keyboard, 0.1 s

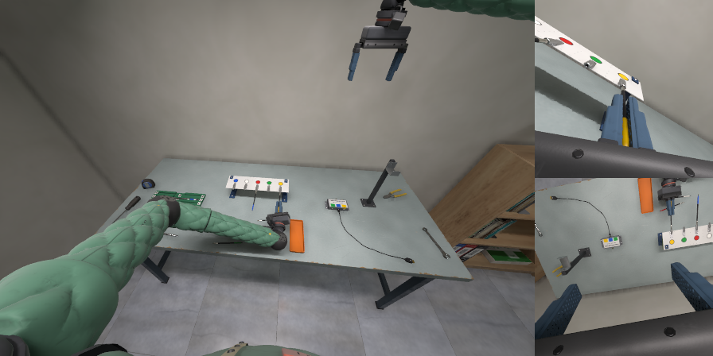R 325 139 635, 0 100 0, -100 0 4, 110. L 62 760 632, 7 -9 99, 94 -34 -10, 5. Camera 881, 0 67 74, 100 0 0

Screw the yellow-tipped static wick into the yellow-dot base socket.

L> d1 i1 j13 x5
